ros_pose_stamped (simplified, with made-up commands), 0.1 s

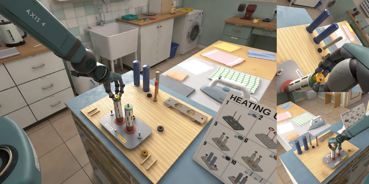R 493 56 184, 3 -10 -99, 97 24 0, 16, tips 11 28 124, 23 58 125, 6 62 125. Base. Camera 204 -392 592, 55 58 -60, 72 -69 -2
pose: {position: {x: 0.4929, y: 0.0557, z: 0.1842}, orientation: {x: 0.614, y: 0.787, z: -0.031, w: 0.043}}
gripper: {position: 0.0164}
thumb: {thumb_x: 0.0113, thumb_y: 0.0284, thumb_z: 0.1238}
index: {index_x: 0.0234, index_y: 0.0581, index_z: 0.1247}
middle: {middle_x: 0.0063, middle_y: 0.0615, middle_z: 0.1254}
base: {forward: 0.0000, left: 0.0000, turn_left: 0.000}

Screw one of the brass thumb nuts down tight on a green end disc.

pose: {position: {x: 0.4928, y: 0.0525, z: 0.1840}, orientation: {x: 0.694, y: 0.719, z: 0.012, w: -0.011}}
gripper: {position: 0.0010}
thumb: {thumb_x: 0.0181, thumb_y: 0.0515, thumb_z: 0.1161}
index: {index_x: 0.0216, index_y: 0.0503, index_z: 0.1218}
middle: {middle_x: 0.0055, middle_y: 0.0471, middle_z: 0.1193}
